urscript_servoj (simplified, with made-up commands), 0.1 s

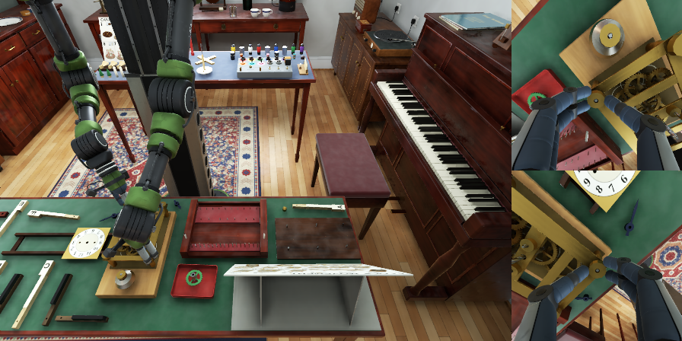R joints -24 -14 100 18 -50 151, 391 -53 908, 0 0 -100, -70 -72 0, 21, tips 0 -20 145, 12 18 146, -12 19 147. L joints -10 34 38 34 -94 55, 582 67 907, 0 0 -100, -66 -75 0, 18, tips 0 19 144, 12 -16 145, -12 -16 146. Torso joints 817. Base. Camera 980 401 1655, -71 0 -71, 1 100 -1
right: servoj([-0.4260, -0.2449, 1.7532, 0.3083, -0.8694, 2.6426])
right: rq_move(212)
right: set_thumb([0.000, -0.020, 0.145])
right: set_index([0.012, 0.018, 0.146])
right: set_middle([-0.012, 0.019, 0.147])
left: servoj([-0.1816, 0.5946, 0.6584, 0.5857, -1.6435, 0.9514])
left: rq_move(218)
left: set_thumb([0.000, 0.019, 0.144])
left: set_index([0.012, -0.016, 0.145])
left: set_middle([-0.012, -0.016, 0.146])
set_torso([0.817])
set_base([0.000, 0.000, 0.0000])

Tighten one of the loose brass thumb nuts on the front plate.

right: servoj([-0.3304, -0.1847, 1.7016, 0.6243, -1.1725, 1.9898])
right: set_thumb([0.000, -0.020, 0.144])
right: set_index([0.012, 0.017, 0.146])
left: servoj([-0.1634, 0.4331, 0.9309, 0.7074, -1.4231, 1.4197])
left: rq_move(224)
left: set_index([0.012, -0.015, 0.146])
left: set_middle([-0.012, -0.013, 0.145])
set_base([0.000, 0.000, -0.0001])
